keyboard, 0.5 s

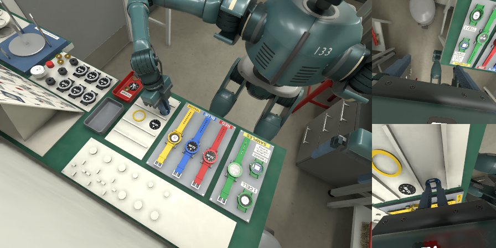R -21 611 378, 30 94 -16, 48 -1 88, 13. L 428 443 132, 0 100 0, -86 0 51, 110. Base. Camera 622, 8 88 46, 100 -9 0

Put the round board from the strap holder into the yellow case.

R> d4 r35 s11 x3
